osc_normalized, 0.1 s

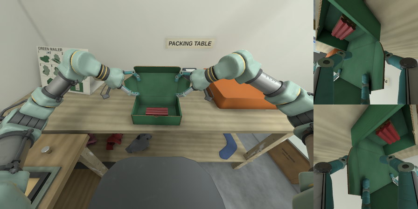R 560 -122 159, 45 58 -68, -29 82 50, 75, tips 0 -47 147, 39 22 146, -38 23 146. L 567 116 160, 41 -60 -68, 34 80 -49, 75, tips 0 47 147, 38 -22 147, -38 -23 147. Base. Head 0 42. Camera 109 0 458, 74 0 -67, 0 -100 0

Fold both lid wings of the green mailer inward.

[-0.029, 0.057, 0.000, 0.034, -0.045, 0.003, -0.04, 0.000, 0.000, 0.000, 0.000, 0.000, 0.000, 0.000, 0.000, 0.000, -0.028, -0.055, -0.003, -0.031, -0.039, -0.002, -0.04, 0.000, 0.000, 0.000, 0.000, 0.000, 0.000, 0.000, 0.000, 0.000, 0.000, 0.000, 0.000, 0.000, 0.000]
